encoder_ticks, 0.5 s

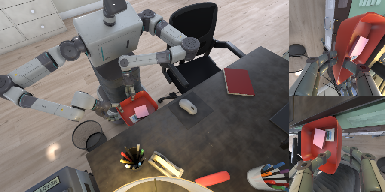R joints 58 85 -47 129 -83 50 -56, 501 -196 746, 24 54 -80, 9 -84 -54, 28, tips 0 -23 145, 12 22 147, -12 22 147. L joints 107 15 -95 130 -137 91 116, 432 -71 717, 56 -24 -79, 82 9 56, 0, tips 0 9 145, 12 -6 146, -12 -6 146. Torso joints 67. Camera 918 -262 1489, -49 29 -83, 55 83 -4
2713,3021,1514,3513,1109,2622,1409,28,0,-23,145,12,22,147,-12,22,147,3262,2217,973,3526,492,3080,3371,0,0,9,145,12,-6,146,-12,-6,146,67

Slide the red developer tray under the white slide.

2694,2985,1497,3499,1057,2611,1417,8,0,-14,145,12,10,147,-12,11,147,3263,2216,972,3528,488,3083,3373,0,0,-13,132,12,10,138,-12,8,139,67
